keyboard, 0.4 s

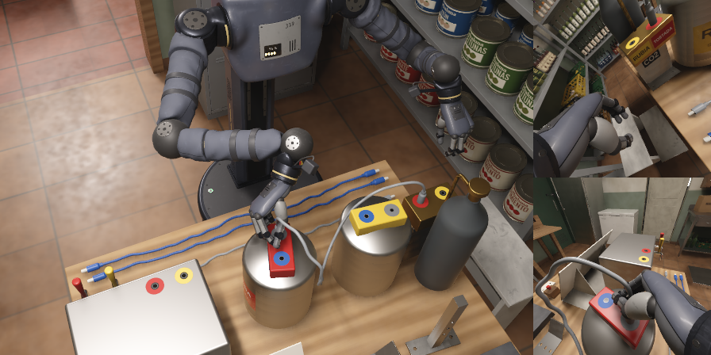R 33 1100 651, 24 79 -56, -91 -1 -42, 0, tips 32 54 118, 22 50 124, 5 39 115, -10 43 56, -22 42 51. L 509 1208 1026, 2 100 1, -39 0 92, 28, tips 15 -25 124, 24 -68 125, 6 -68 126, -10 -40 66, -22 -39 59. Base. Camera 2165, 1 80 60, 100 -1 0

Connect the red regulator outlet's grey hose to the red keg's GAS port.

-
